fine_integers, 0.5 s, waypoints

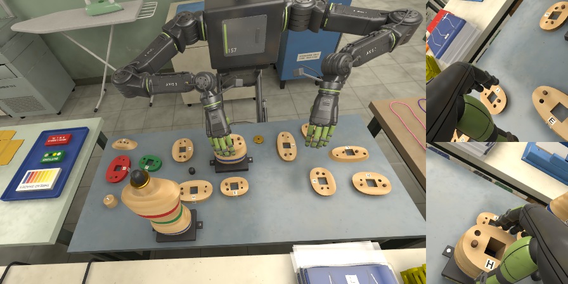R 445 -85 134, 1 25 -97, 100 1 1, 85, tips 16 -3 125, 22 96 126, 4 98 126, -12 97 122, -28 94 107. L 445 194 146, -1 1 -100, -93 38 1, 86, tips 15 4 124, 21 -95 127, 4 -98 125, -13 -99 122, -28 -99 105. Base. Camera 917 -83 738, -62 -8 -78, 1 99 -11
44515,-8533,13360,-20805,-21046,-2685,8536,1564,-326,12497,2163,9633,12626,425,9788,12587,-1244,9736,12202,-2760,9380,10750,44471,19403,14561,17528,-26048,-194,8608,1491,450,12433,2052,-9538,12717,356,-9778,12500,-1285,-9865,12201,-2769,-9872,10528,0,0,0

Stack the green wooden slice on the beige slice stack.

44563,-9225,16440,-20484,-21386,-2740,9198,1550,-594,12485,2154,10065,12606,426,10041,12473,-1245,10050,12195,-2764,10065,10433,39581,22692,11451,9495,-29892,-10,8571,1544,406,12445,2145,-9973,12560,456,-9777,12500,-1288,-9835,12205,-2774,-9888,10565,-2,-12,1
